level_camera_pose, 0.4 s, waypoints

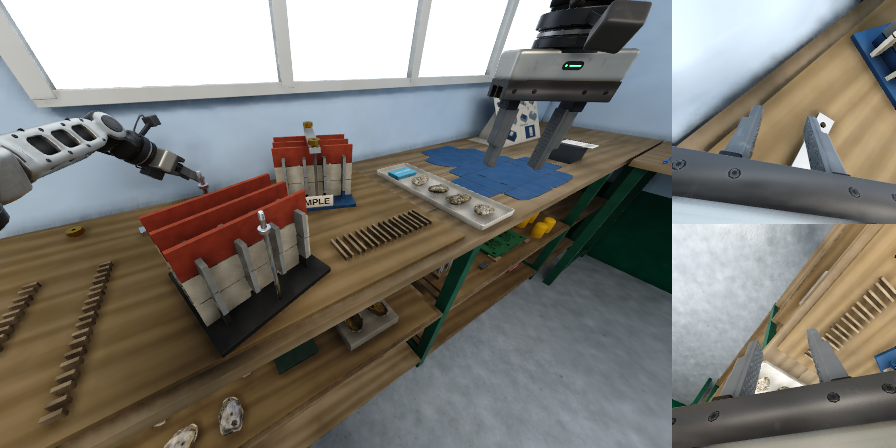R 252 108 312, 0 100 0, -99 0 15, 50. L -411 263 599, 28 73 62, 91 0 -41, 46. Base. Head 10 36. Camera 1212, 0 58 81, 100 0 0
R563527328500600500401500515050 L397566400528573562591500459046 B500500500 E500500

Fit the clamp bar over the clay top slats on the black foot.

L402567390534582546580500440046
